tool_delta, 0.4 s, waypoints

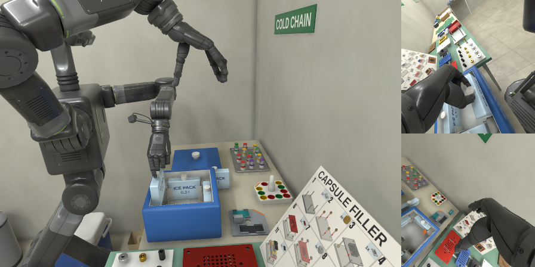R -11 99 634, 0 100 0, 97 0 24, 96, tips 15 -12 123, 21 106 124, 4 106 125, -13 107 122, -28 104 102. L -183 429 750, -7 100 -1, -3 1 100, 10, tips 15 -28 124, 15 -61 125, 7 -46 62, -10 -43 56, -22 -41 51. Base. Camera 628, -2 36 93, 100 6 0

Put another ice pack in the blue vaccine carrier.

R500500500t500500500 L498500522500500500490t503484496i502514495m500500500r500500500l501501500 B500500500
